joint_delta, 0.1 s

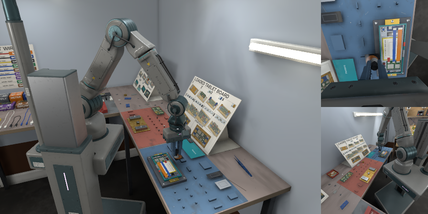R joints 102 27 0 119 0 34 -131, -29 -424 64, 0 0 -100, -48 88 0, 17. Torso joints 490. Base. Camera -817 -455 636, 90 12 -41, 12 -99 0

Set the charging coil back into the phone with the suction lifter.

R550475498538500489448483
